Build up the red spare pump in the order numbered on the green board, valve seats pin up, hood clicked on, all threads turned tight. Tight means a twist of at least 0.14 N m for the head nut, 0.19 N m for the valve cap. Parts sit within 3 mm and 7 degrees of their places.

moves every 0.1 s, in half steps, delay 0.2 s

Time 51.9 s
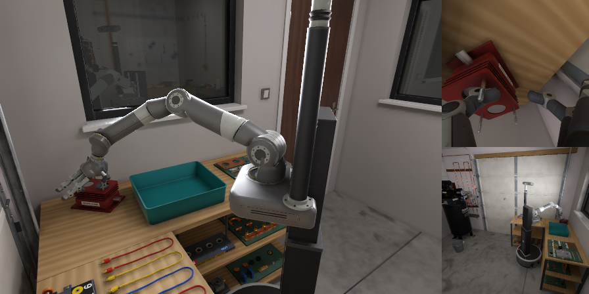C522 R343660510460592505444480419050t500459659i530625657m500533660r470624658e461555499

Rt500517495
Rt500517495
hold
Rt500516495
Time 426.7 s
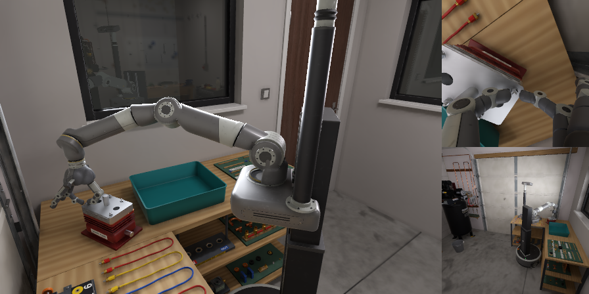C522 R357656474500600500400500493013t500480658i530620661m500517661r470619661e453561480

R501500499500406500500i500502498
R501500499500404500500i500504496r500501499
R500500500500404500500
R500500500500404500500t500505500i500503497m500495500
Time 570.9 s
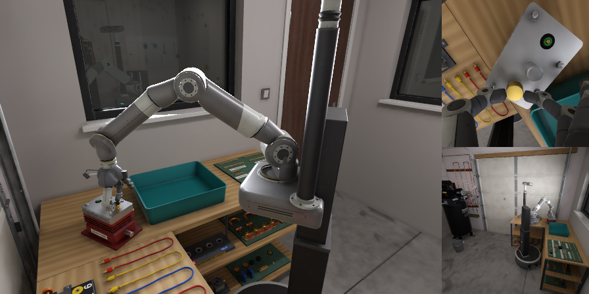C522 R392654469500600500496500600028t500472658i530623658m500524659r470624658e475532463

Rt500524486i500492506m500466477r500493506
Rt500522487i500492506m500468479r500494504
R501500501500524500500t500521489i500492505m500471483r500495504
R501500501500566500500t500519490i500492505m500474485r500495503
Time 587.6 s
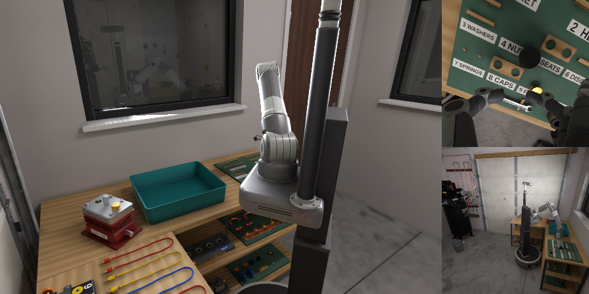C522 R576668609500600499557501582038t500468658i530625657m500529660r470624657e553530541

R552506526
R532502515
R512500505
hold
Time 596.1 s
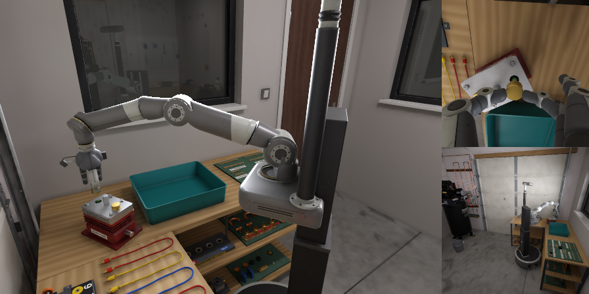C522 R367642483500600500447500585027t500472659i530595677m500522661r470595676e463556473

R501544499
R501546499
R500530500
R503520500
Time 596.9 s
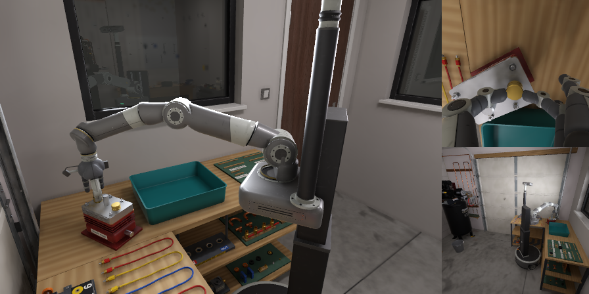C522 R367653482500600500447500585027t500473658i530595677m500523661r470595676e462559473

R500500500
hold
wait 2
R500502500500544500500t500506497m500490495
R501504501500588500500t500501499m500498499
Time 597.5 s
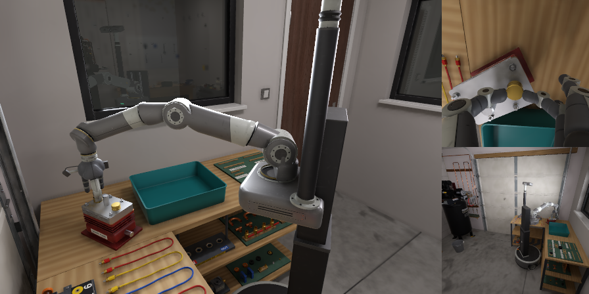C522 R367653482500600500447500585027t500473658i530595677m500523661r470595676e462559473

R501504501500600500500t500501500m500499500
R503504500500600500500
R501502499500602500500t500501500
R501502499500602500500t500501500
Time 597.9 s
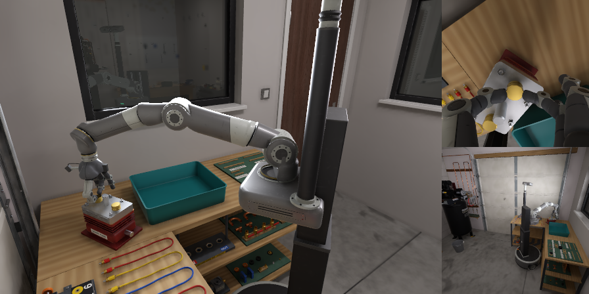C522 R367653482500600500506500600027t500473658i530595677m500523661r470595676e462559471

R501502499500600500500
R501500499500592500500t500496500m500504500
R501500499500558500500m500505500
hold
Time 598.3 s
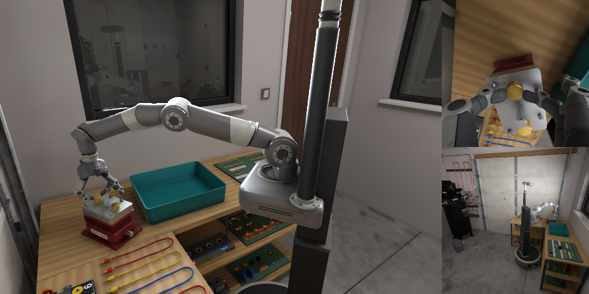C522 R367653482500600500574500567027t500472659i530595677m500523661r470595676e462559467

Rt500500499i500514493r500513493
R499500501500492500500i500520488m500500499r500519489
R499500501500456500500t500502500i500520487m500499499r500520488
R501500501500418500500i500516488r500517488
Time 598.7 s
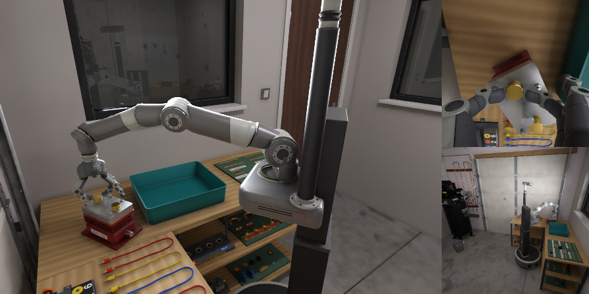C522 R367653482500600500584500554035t500469658i530602674m500528661r470601673e462559466

R501498501500402500500t500501500i500512491r500512491
R499498501500400500500r500508494
R497500500500400500500i500504497
R500502500500402500500r500501499
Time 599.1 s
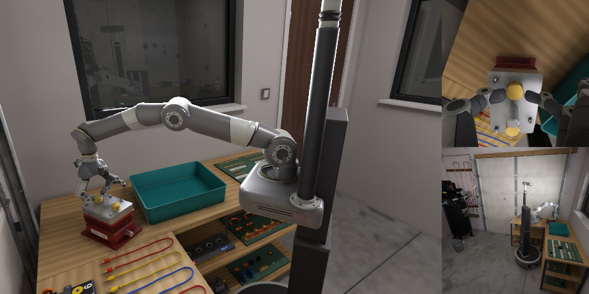C522 R367653482500600500537500593033t500471658i530622659m500527660r470622659e462559468

R500500500500402500500r500501499
R500498500500408500500t500504500i500501499m500495500
R500500500500442500500t500502499i500501499m500495498r500502498
R500500500500486500500t500510496i500498502m500484493r500499501
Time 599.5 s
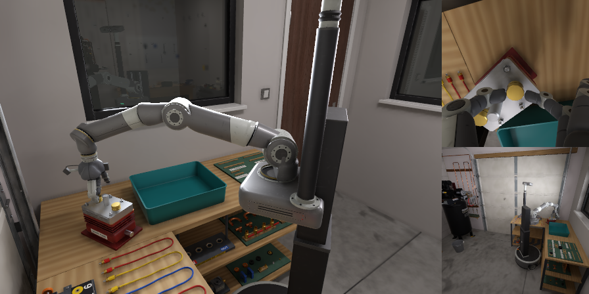C522 R367653482500600500463500593032t500471658i530623658m500527660r470623659e462559472

R501500501500540500500t500503499i500501499m500494498r500502498
R501500501500582500500t500512494i500499501m500480490r500499500
R501500501500600500500t500520489i500496504m500469480r500496503
R501500501500602500500t500521488i500492507m500467478r500493506
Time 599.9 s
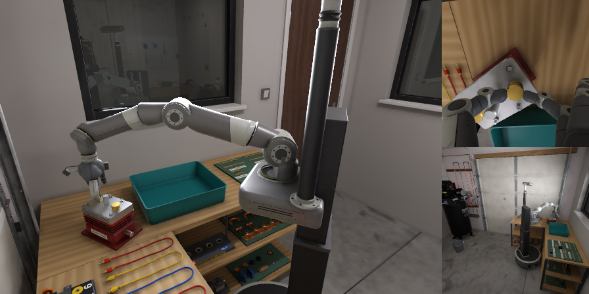C522 R367653482500600500468500595028t500473658i530622659m500524660r470622660e462559472

R503500500500600500500t500521489i500491507m500468480r500494505
R503500500500600500500t500519490i500492506m500470483r500495503
R503500500501600499500t500517491i500492505m500473485r500495503e499502490
R501500499501594499500t500512494i500496503m500480490r500499501
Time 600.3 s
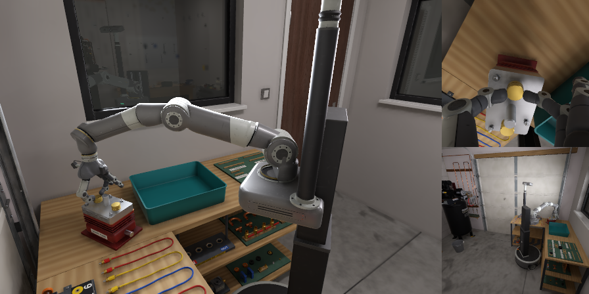C522 R367653482500600499544501590027t500473658i530614666m500524660r470613667e462559469

R501502499500556500500t500504498i500502499m500493497r500505497
R501500499500508500500t500499500i500505497m500501500r500508495
R500502500501456499500t500498500m500502500
R500502500501418499500t500497500m500503500
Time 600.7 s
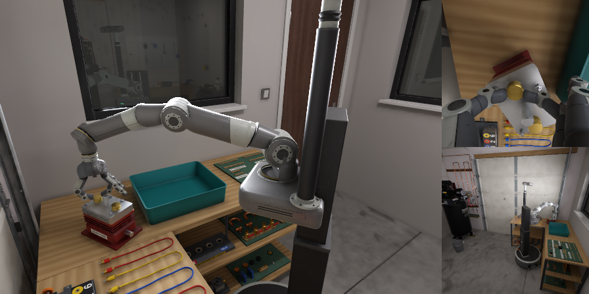C522 R367653482499600500584501555027t500473659i530611668m500523661r470609670e462559467

R499500501500404500500
R499498501499402501500
R500498500499400501500i500504497r500505496
R500498500500400500500t500501500i500507494r500507495
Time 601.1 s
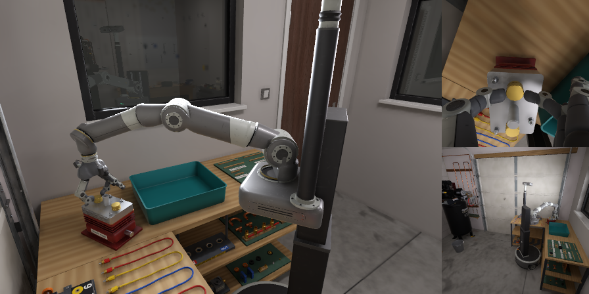C522 R367653482500600500537500593032t500470658i530613666m500526661r470611668e462560469

R500500500500400500500r500505496
R500500500500408500500t500506499i500508493m500496499r500512490
R499500501500444500500t500506497i500507494m500490495r500509492
R500500500500488500500t500503500i500508493m500496500r500510491
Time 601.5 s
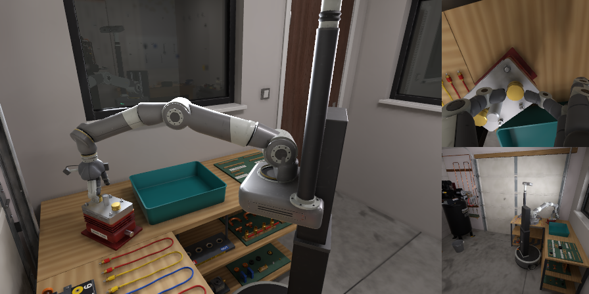C522 R367653482500600500462500592032t500471658i530617664m500526661r470614666e462559472

R501500501500540500500t500506497i500503497m500490496r500505496
R501500501500582500500t500514493i500499501m500477488r500501499
R500500500500600500500t500521488i500494505m500469479r500496503
R500500500500602500500t500519490i500492506m500471482r500492506
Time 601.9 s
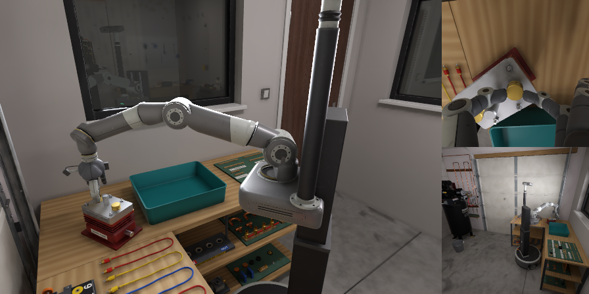C522 R367653482500600500468500595027t500473658i530621660m500523660r470620661e462559473

R500500500500600500500i500492506m500472484r500492506
R503500500500600500500t500516492i500493505m500475487r500492506
R503500500501600499500t500514493i500492505m500478489r500492505
R501500499501594499500t500510495i500496503m500484492r500495503
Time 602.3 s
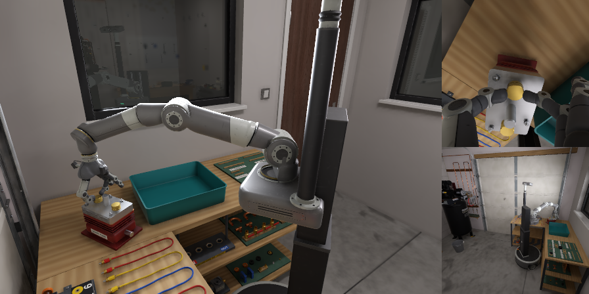C522 R367653482500600500544501590027t500473659i530613667m500524660r470613667e462559469

R500502500500556500500t500504498i500501499m500494497r500501499
R500502500500508500500t500499500i500505497m500501500r500506496
R500500500500456500500t500498500m500502500
R500500500500418500500t500497500i500505496m500504500
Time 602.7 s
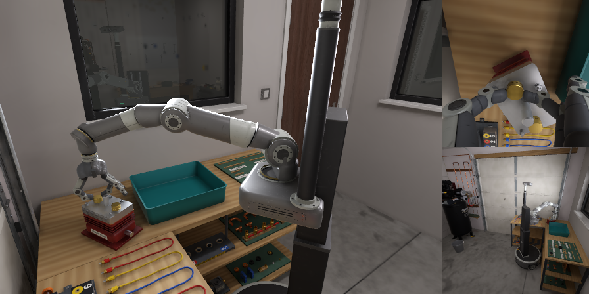C522 R367653482500600500584500554027t500473659i530609670m500523661r470608669e462559466

R500500503500402500500i500502498m500503500
R500500503500400500500i500505496r500504497
R500500500500402500500i500510493r500508494
R499498499500402500500t500500499r500509493
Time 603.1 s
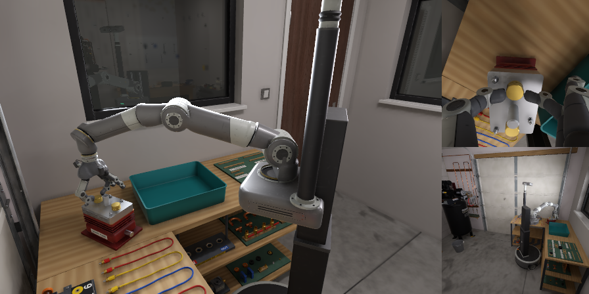C522 R367653483500600500537500593032t500471659i530608670m500527661r470613667e462559468

R499498501500402500500i500506495r500508494
R500500500500408500500t500505500i500509492m500495500r500506495
R500500500500442500500t500506498i500505496m500490496r500501499
R500500500500480500500t500503500i500506495m500497499r500501499
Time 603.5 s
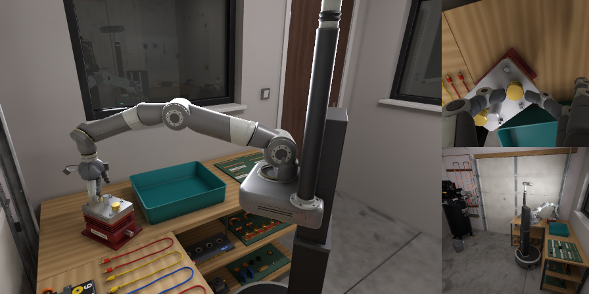C522 R367653482500600500455500589031t500471658i530619662m500526661r470624658e462559472

R500500500500496500500t500505498i500500499m500491496r500499500
Rt500513494i500497503m500479489r500496503
Rt500520489i500493506m500469480r500493506
Rt500519489i500492506m500470481r500492506
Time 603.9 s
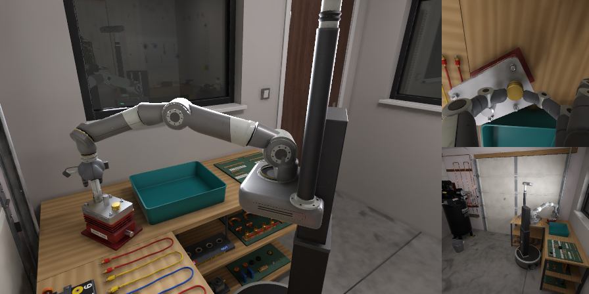C522 R367653482500600500446500584027t500473658i530622659m500524660r470623659e462559472

R500500500500508500500t500517491i500491507m500472484r500492506
R501500501500544500500t500515492i500492506m500475486r500492506
R501500501500582500500t500514493i500493505m500477488r500492505e500496494
R501502501500600500500t500512494i500496502m500480490r500492505
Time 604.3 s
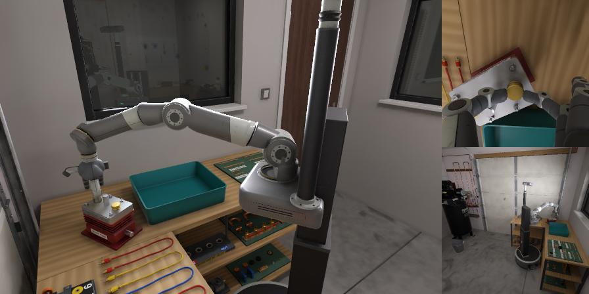C522 R367653482500600500453500588027t500473658i530613667m500524660r470614666e462560472

R503502500500602500500t500511494i500498501m500482491r500492505
R503500500501600499500t500510495i500498501m500483492r500492505
R503502500501600499500i500495503m500484493r500492504
R503502500500602500500t500509495m500485493
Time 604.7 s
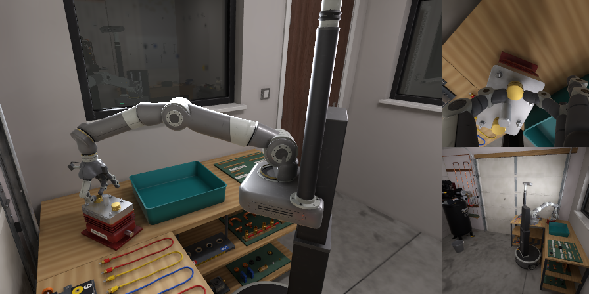C522 R367653482500600499526501597027t500473658i530607670m500523660r470604672e462559470

R503502500500594500500t500507497i500497501m500489495r500498501
R501500499501556499500t500502499i500502499m500496499r500503499
R501500499501508499500t500499500i500504498m500501500
R500502500500456500500t500498500m500503500
